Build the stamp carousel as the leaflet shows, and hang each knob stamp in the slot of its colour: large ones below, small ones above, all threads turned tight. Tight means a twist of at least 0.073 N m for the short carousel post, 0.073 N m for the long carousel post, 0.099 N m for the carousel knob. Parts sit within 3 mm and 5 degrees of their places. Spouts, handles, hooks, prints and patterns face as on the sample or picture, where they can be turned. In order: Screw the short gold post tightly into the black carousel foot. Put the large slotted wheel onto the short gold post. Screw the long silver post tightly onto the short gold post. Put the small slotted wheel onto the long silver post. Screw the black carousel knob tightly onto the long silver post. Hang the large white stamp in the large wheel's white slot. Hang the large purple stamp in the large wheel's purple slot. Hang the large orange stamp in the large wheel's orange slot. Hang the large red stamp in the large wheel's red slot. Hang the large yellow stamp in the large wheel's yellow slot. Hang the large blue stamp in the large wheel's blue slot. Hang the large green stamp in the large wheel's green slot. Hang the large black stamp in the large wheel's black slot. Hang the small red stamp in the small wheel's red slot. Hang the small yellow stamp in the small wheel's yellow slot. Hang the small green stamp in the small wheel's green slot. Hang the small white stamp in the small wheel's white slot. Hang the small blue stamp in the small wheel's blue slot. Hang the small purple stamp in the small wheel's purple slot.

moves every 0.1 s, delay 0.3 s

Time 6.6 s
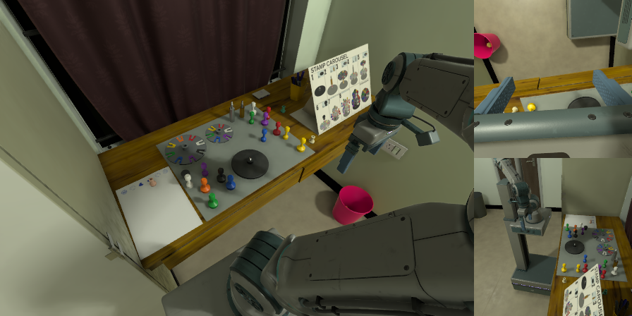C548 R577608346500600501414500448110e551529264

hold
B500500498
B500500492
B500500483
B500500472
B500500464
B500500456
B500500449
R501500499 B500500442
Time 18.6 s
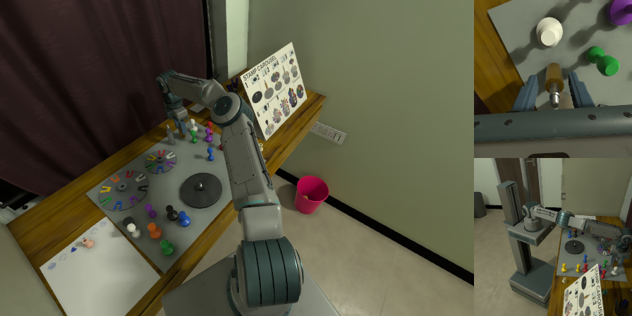C548 R438664438500600500563500423042e497594374

hold
hold
hold
hold
R500500500500500500493
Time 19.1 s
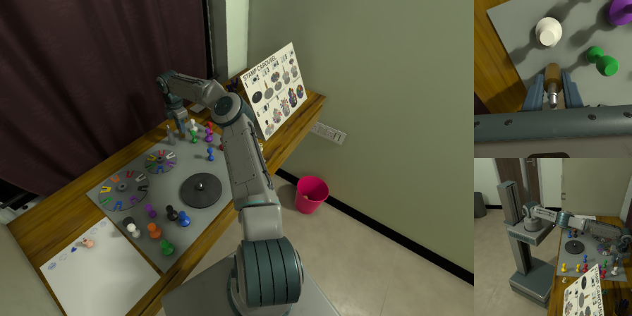C548 R438664438500600500563500423024e497594374

R500500500500500500504
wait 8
R500493500
R500485500
R501474498500498500500
R502468494500495500500
R508465483500491500500
R513465470500488500500
R519466458500486500500
R521467450500484500500
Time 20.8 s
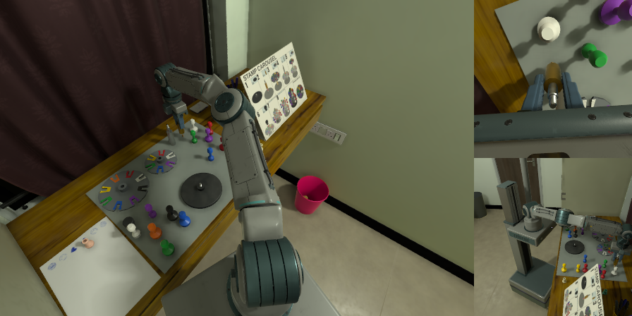C548 R438654437500600500567500426024e500586372

R523469446499483500500e544457478
R523469446499483500500e540460474
R522470448499484500500e536465473
R520473452499485500500e531471474
R515480463499488500500
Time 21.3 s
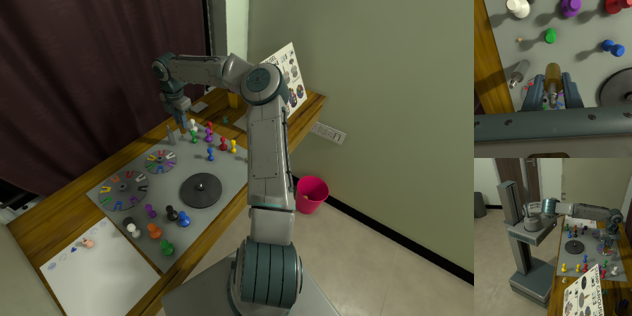C548 R448638414500600501584501446024e522564363

R510487476499492500500
R504494489
R501497496500499500500
hold
R500499500
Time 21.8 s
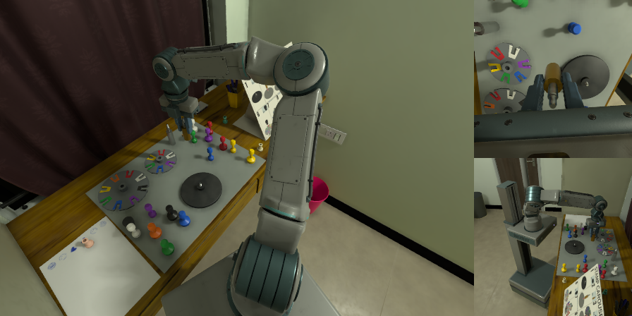C548 R456627395499600500593501464024e533555354

hold
R501498500
R503493500
R507486499
R510479498500501500500
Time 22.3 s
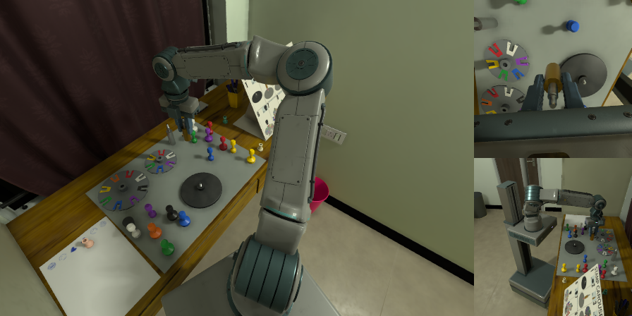C548 R456626395499600500594501465024e533554354

R513473496e507485484
R516468494500501500500e507480479
R518464491500501500500e508478475
R519461488e508478472
R519459485500501499500e506476468
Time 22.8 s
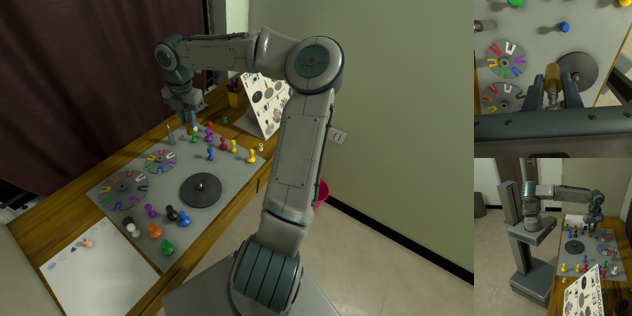C548 R461616393499600500593501464024e536548347

R517460481e504475464
R515464478e500474460
R512469477499500500500e495474458
R508475477e490475457
R505481477e484476456
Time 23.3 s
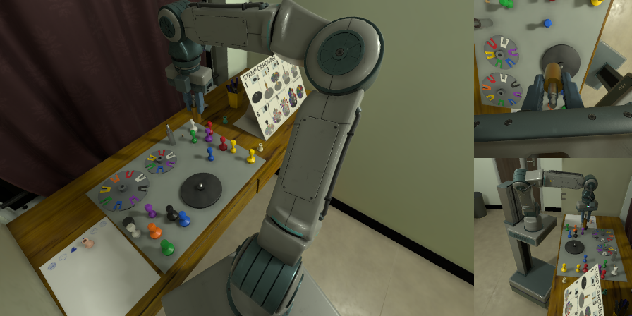C548 R471594384500600501593500462024e539536330

R502488479500499500500e478478456
R499493482e472481458
R498498485e466484460
R498501487e461487462
R498502490e458491465
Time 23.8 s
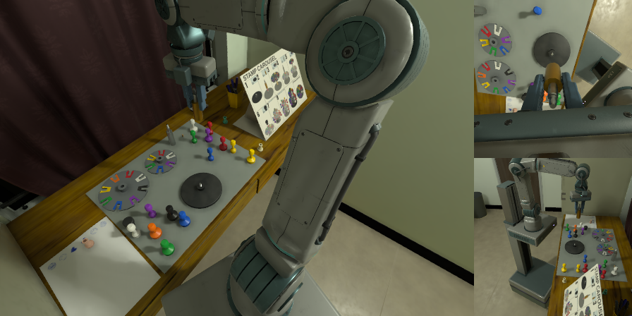C548 R472588374499600500593501463024e530524308

R498502493e460495472
R498503496e475498484
R499504497
R499505496
R498506494e502500499
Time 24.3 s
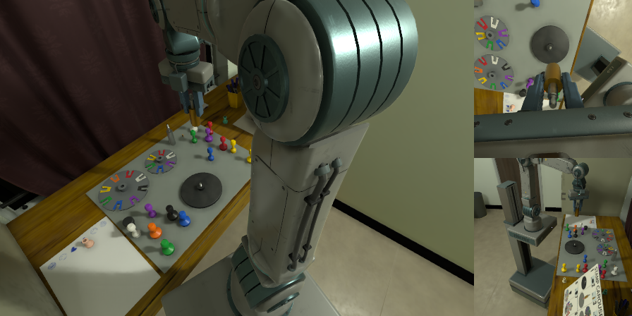C548 R471589370500600501593500463024e512520292

R496509493
R496512494
R496514494500501500500
R498517495
R498519495500501500500
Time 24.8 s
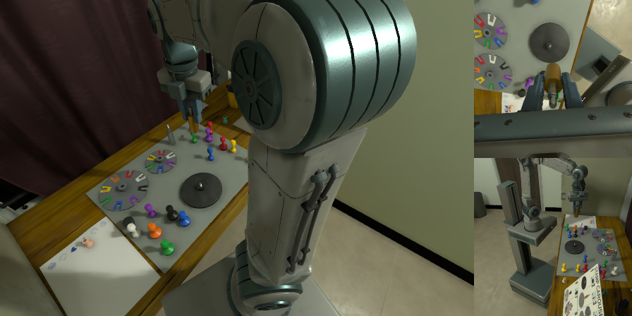C548 R470593367500600501593500463024e513520291

R498520496500501500500
R498521497499502500500
R499522498
R500522498500502500500e492500502
R501521498e497500504
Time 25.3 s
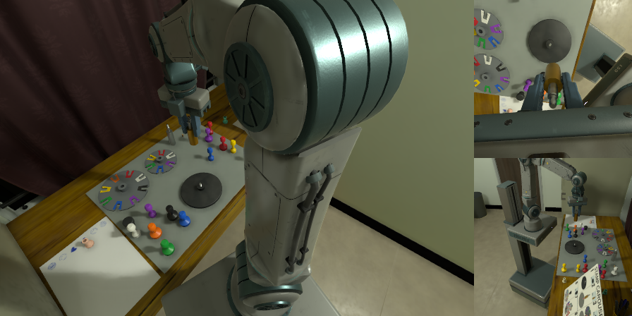C548 R468603365500600500592500461024e510520291

R503521499501503500500e498501505
R502522498e496501505
R501517498500502500500e496501504
R501512499e497501503
R502509499
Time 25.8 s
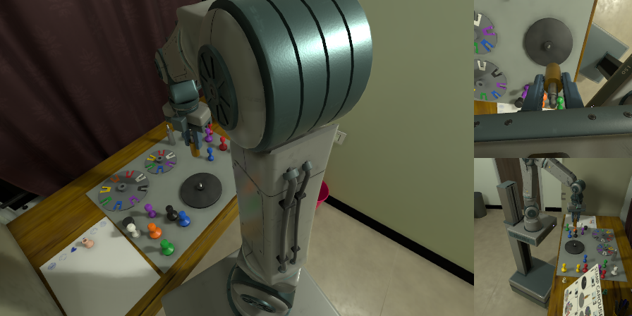C548 R469614364500600500591500458024e506520292

R501505500
hold
hold
hold
R501505499500494500500
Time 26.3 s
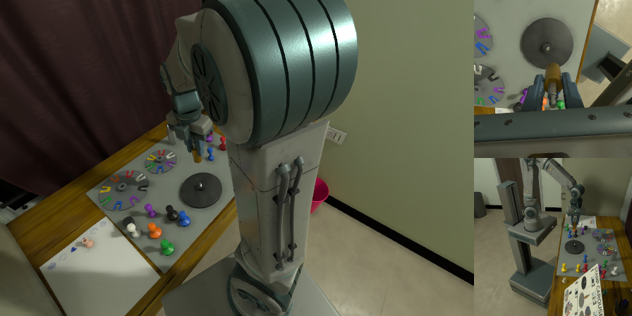C548 R469619364500600500590500457024e505521294

R501512499500485500500
R502523498499471500500
R503530498499461501500
R504530498500461501500
R503524498500467501500
R502516498500478500500
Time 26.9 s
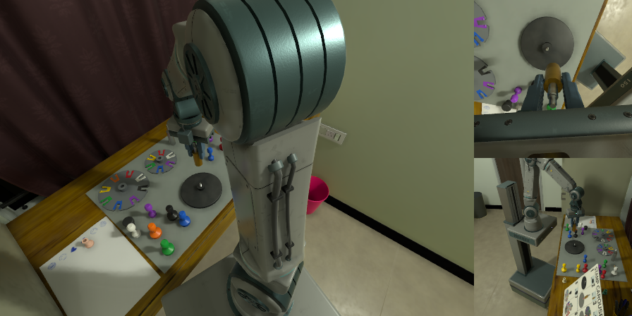C548 R470625363500600500599500484024e502521296

R501509499500487500500e500501506
R501506499500491500500e507500508
R502505500500492500500e512500510
R501505500500492500500e513500511
R500505500500493500500e513501511
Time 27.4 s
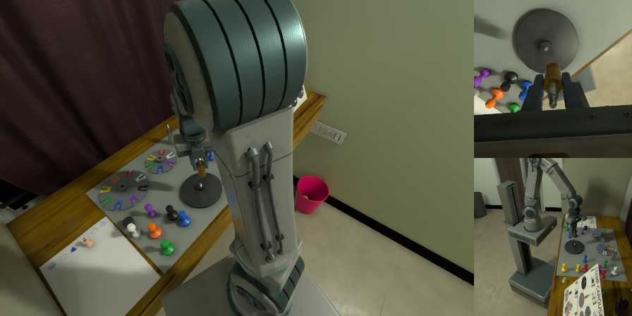C548 R471635362500600500596500528024e500522300

R500506499500492501500e514501512
R501507499500491501500e515502513
R501508500500489500500e517503516
R500510500500485500500e520506521
R499514501500481500500e524509528
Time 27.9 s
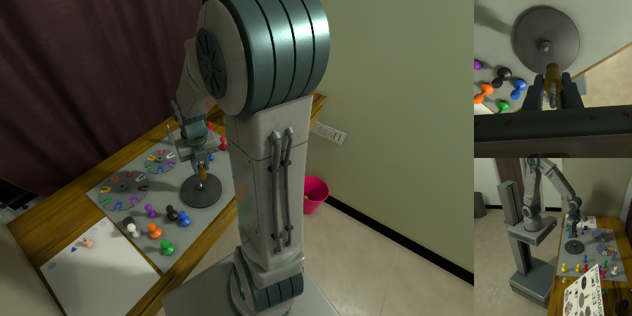C548 R471639362500600500590500543024e507523306

R498518502500476501500e528513536
R496519503500477501500e528517539
R495518503500485501500e520517534
R496513502e511513524
R498507501e504507512
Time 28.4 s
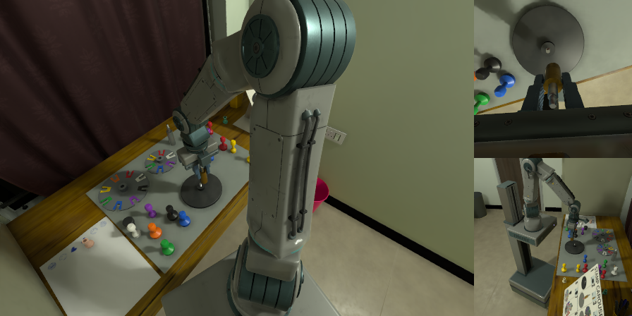C548 R471646363500600500573500568024e520528322

Re501502503
hold
hold
hold
R498500501
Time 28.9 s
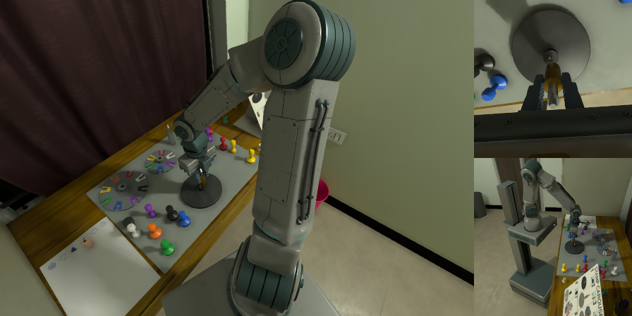C548 R469651364499600500567500574024e522532328

R496502502500500499500e501505508
R495502503e502507511
R495502503e503507510
R495502503e502506509
R495503503500499500500e502506510
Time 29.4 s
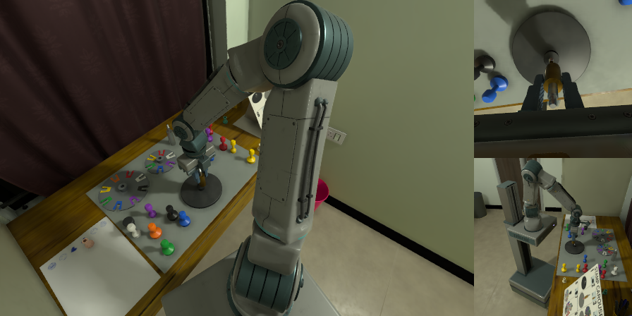C548 R468652365501600500567500574024e523533331

R497503502e503506509
R500503500e505505507
R501504499e504504505
R501504499
R500505500
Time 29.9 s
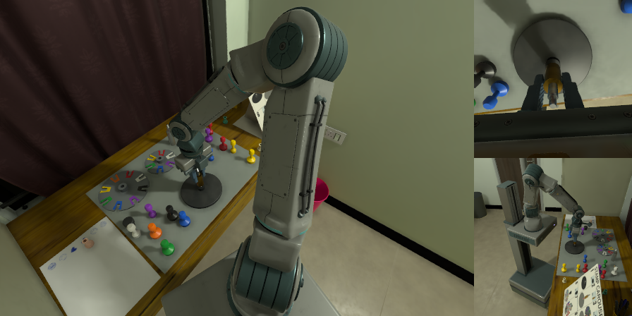C548 R467654365500600500566500575024e525536335

R500505500
R500504500
R500499500
hold
hold
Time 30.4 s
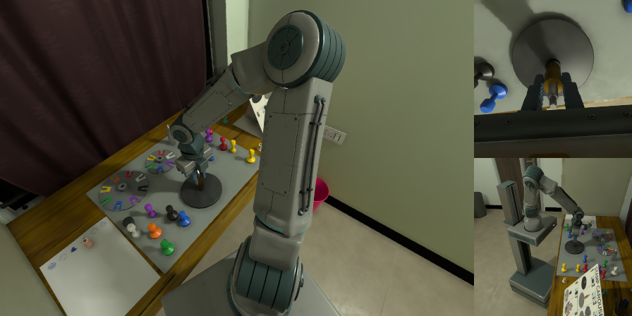C548 R466655366500600500566500575024e524537337

hold
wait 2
R500500500500523499500
R500500499500547499500
R500500499501559499500
R500500499501559499500
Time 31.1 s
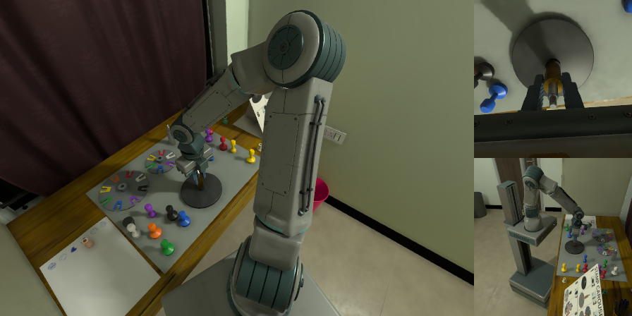C548 R466655365500600500580500560024e523537336

R500500499501559499500
R500500499501559498500
R500500499500559498500
R500500499500559498500
R500500499500558498500
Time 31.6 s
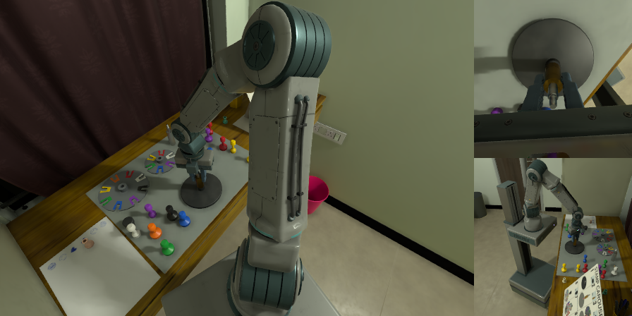C548 R466655365499600500595501470024e514532329

R500500499500558497500
R500500499500559497500
R500500499500559497500
R500500500500559498500
R500500500499559498500
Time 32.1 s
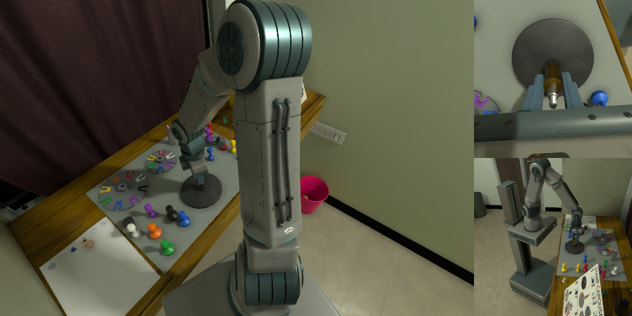C548 R466655366499600500522501402024e506530324

R500500500499559498500
R500500500499559498500
R500500500499559498500
R500500500499559498500
R500500500499559498500
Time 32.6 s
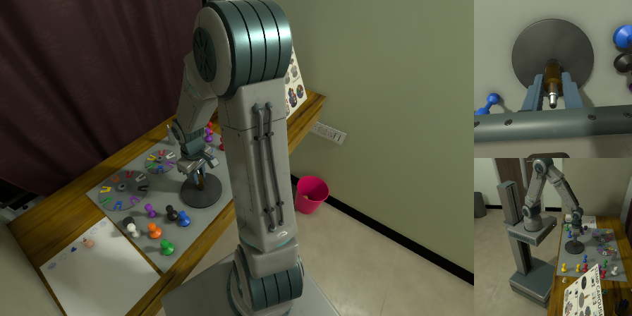C548 R466656366499600501426500432024e500529321

R500500500499559498500
R500500500499559498500
R500500500499559498500
R501500499499559498500
R501500499499559498500
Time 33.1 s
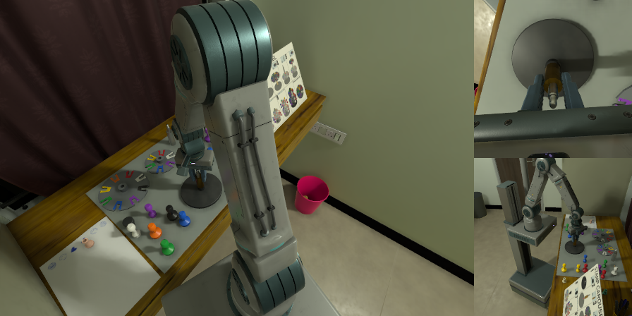C548 R466656366499600501405499530024e494528317

R501500499499559498500
R501500499499559498500
R501500499499559498500
R501500499499559498500
R500500499499559499500e489503497
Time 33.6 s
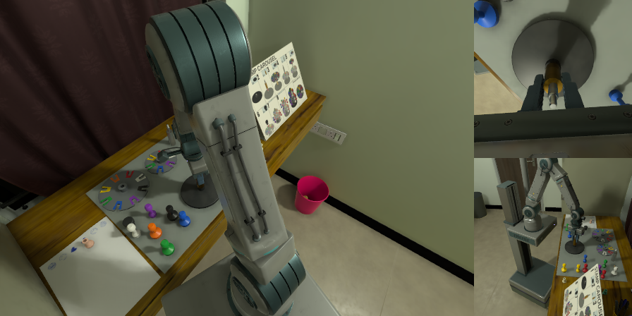C548 R467656366500600501478499598024e488529314

R500500499499555499500
R500500499499536499500
hold
hold
hold
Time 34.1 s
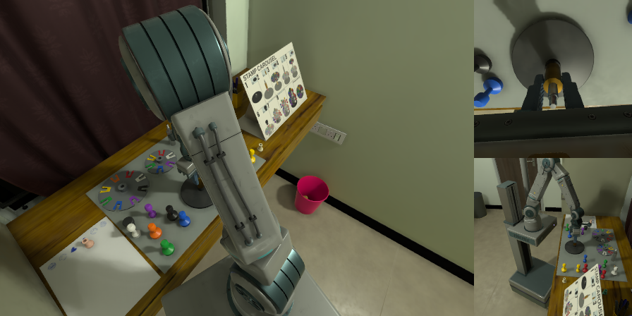C548 R467656366500600501565499576024e483529311

R501501499499500499510
R501501499499500499509
hold
hold
R500500500499487500500
R499500500499465500500
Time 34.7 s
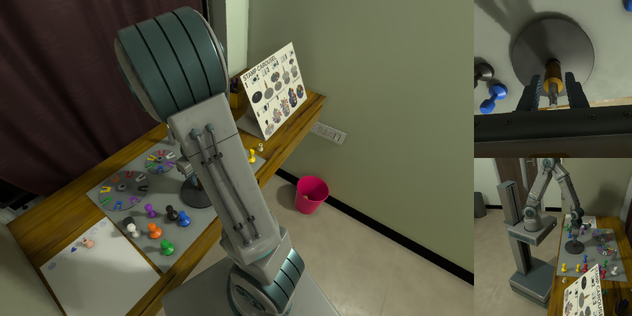C548 R467656365500600500567499575033e483530311

R499500500499448501500
R500499500499442501500
R501499500499441501500
R500500500500441501500
R500500501500441501500
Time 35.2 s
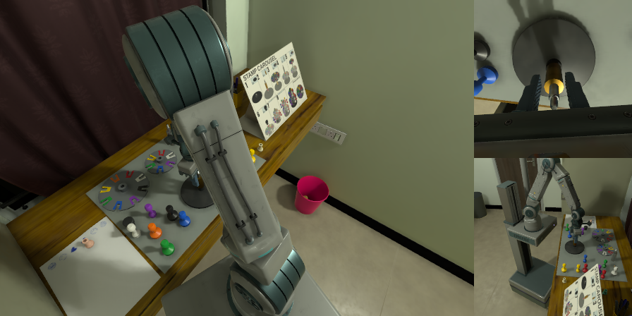C548 R466656365500600500521500598033e486529314

R500500500499441501500
R500500500499441501500
R500500500499441501500
R500500500500441500500
R500500500500441500500
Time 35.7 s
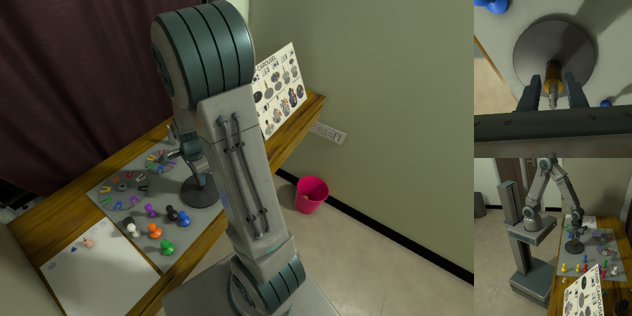C548 R466656365500600500426501567033e492529317

R500500500499441501500
R501500500499441501500
R501500501499441501500
R500500500500441500500
R499500500500441500500
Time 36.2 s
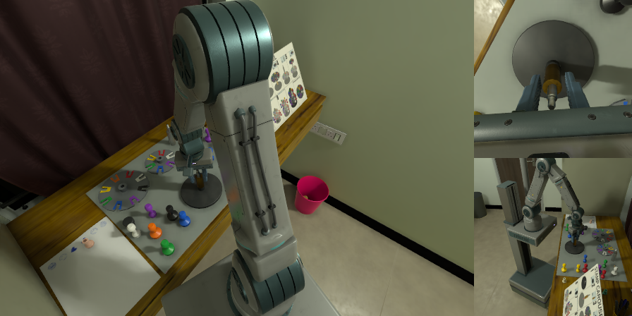C548 R466656365500600500409500459033e497529320

R500500499499441501500e515502509
R500500500499441501500
R501500501499442501500
R500500500499441500500
R500500500500441500500
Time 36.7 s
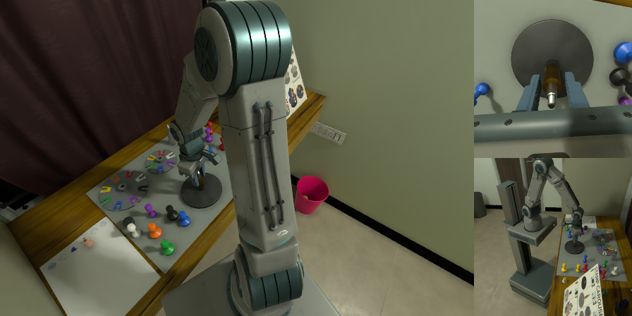C548 R467656365500600500480500402033e504530324

R500500500500441501500
R500500500499441501500
R500500500499441500500
R500500500499441500500
R500500500499441501500
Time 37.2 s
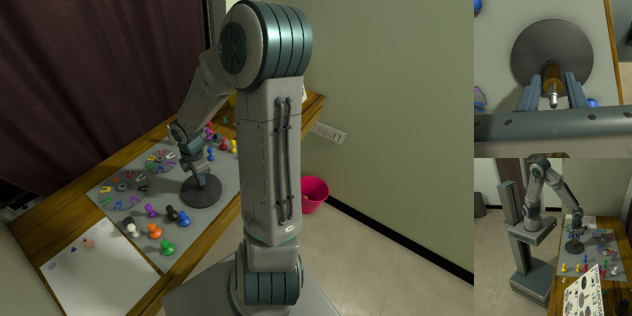C548 R466656365500600500574500433033e511531328

R500500500499441501500
R500500500500442501500
R500500500500441501500e523511515
R500500500500454501500
R501500501499476500500
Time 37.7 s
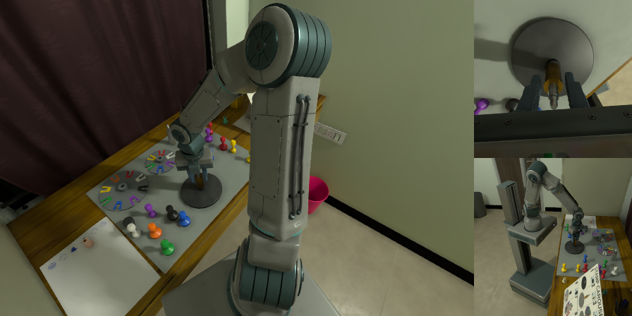C548 R466656365501600500595500531033e519535334

R500500500
hold
hold
hold
R500500500500500500489
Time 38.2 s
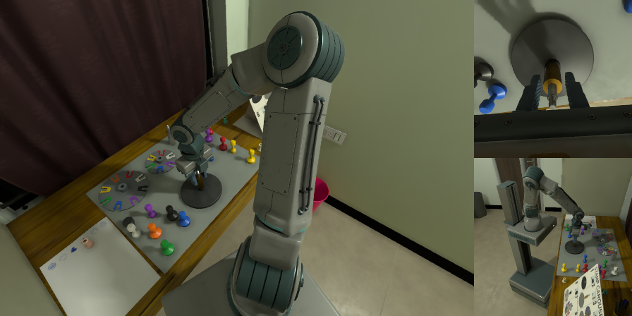C548 R467656366501600500566500575033e525538338

hold
R500500500500500500497
hold
R500500500500513500500
R500500500501535500500
R500500500501552500500
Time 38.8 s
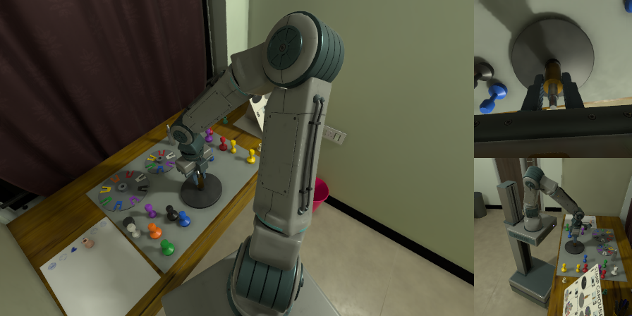C548 R466656365501600499566500575025e524538338

R500500500501558499500
R500500500501559499500
R500500500501559499500
R500500500501559498500
R500500499501558498500
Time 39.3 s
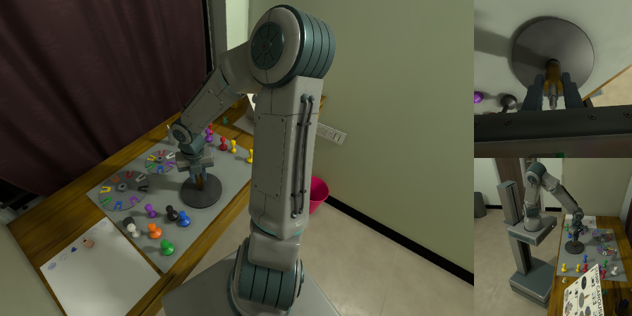C548 R466656366500600499600501501025e517533332

R500500499501558498500
R500500499500559498500
R500500499500559498500
R500500499500559498500
R500500499500559498500
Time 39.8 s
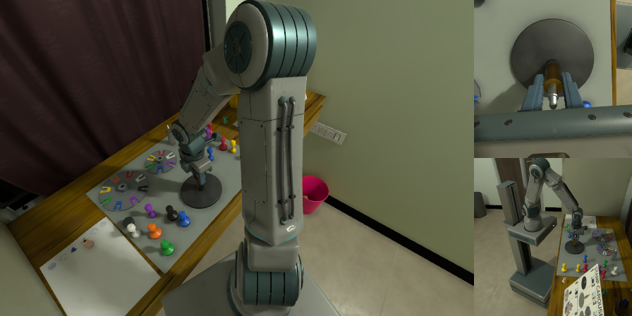C548 R466656366499600500551500414025e508530326

R500500499500559498500
R500500499500559498500
R500500499500559498500
R500500499500559499500
R500500499500558499500
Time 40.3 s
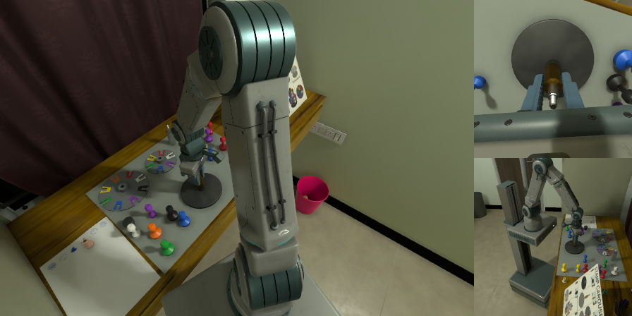C548 R466656366500600500451500413025e501529322

R500500499500558499500
R500500499500559498500
R500500499500559498500
R500500499500559498500
R500500499500559498500
